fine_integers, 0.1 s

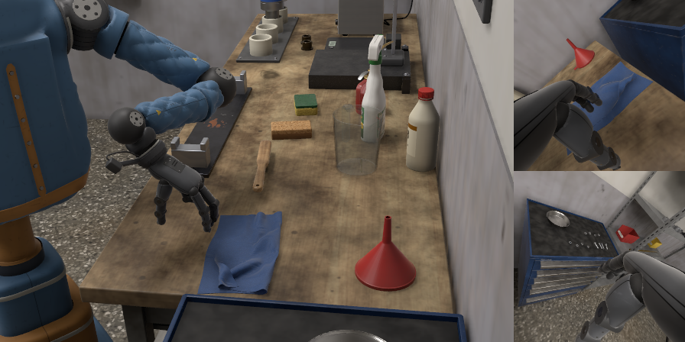R 431 -99 400, 0 0 -100, 100 0 0, 96, tips 17 -13 122, 29 106 123, 6 107 125, -18 107 121. L 412 256 76, 0 -1 -100, -74 -67 1, 83, tips 17 3 124, 28 -96 125, 6 -96 125, -13 -40 67. Camera 1445 -250 781, -74 49 -47, 57 82 -5
43074,-9941,40043,-22216,-22203,-64,9600,1683,-1268,12194,2905,10595,12350,560,10699,12462,-1797,10678,12109,41220,25559,7564,28652,-12639,-16,8254,1651,270,12399,2813,-9650,12471,560,-9618,12475,-1309,-4013,6674

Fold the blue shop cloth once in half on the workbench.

43050,-9961,40054,-22219,-22203,-67,9600,1682,-1267,12195,2905,10594,12350,560,10697,12462,-1797,10676,12109,42347,25685,7531,28754,-12386,-25,6751,1651,-630,12399,2713,-8550,12471,560,-8518,12475,-1313,-4016,6624
